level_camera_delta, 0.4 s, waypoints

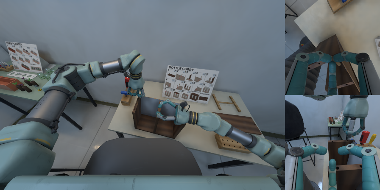R 79 432 265, -93 15 32, 35 50 79, 30, tips 0 -23 133, 20 11 133, -20 12 133. L -35 462 401, 0 100 0, 23 0 97, 7, tips 0 11 132, 10 -6 131, -10 -6 132. Base. Head 0 49. Camera 728, 0 75 66, 100 0 0

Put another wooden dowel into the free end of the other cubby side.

R500500500500500500499t500500500i500500500m500500500 L491485500500500500493t500497498i498502498m502503498 B500500500
